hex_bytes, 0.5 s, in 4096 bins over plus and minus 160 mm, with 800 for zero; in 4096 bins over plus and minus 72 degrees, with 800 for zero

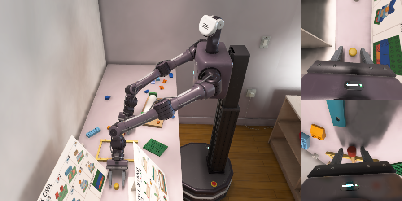R -188 1151 1197, -26 88 -41, 96 26 -5, 55. L -188 1140 793, -3 70 -71, -100 0 4, 56. Base. Camera 1177, 0 60 80, 100 1 0

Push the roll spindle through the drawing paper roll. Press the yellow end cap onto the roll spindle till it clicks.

8008008008008008007F979C8008778008008007DF800800800
